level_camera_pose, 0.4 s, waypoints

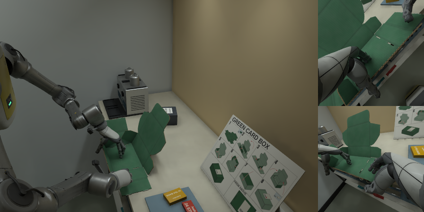R -195 778 903, -41 67 62, 86 7 50, 47, tips 13 19 134, 25 83 135, 7 82 135, -11 83 132. L -256 801 1110, -22 97 -1, -97 -22 -8, 101, tips 9 9 133, 24 -110 136, 6 -107 134, -12 -110 132. Base. Camera 1651, 0 43 90, 100 1 0
R451694476459567562586507550047t500500500i500500500m500500500r500500500 L436700527478597499403478492101t500500500i500500500m500500500r500500500 B500500500

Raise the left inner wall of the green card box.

R452695476459567562586507550047i500499500 L435703532474597505405474517101t500497500i501501500m501494501
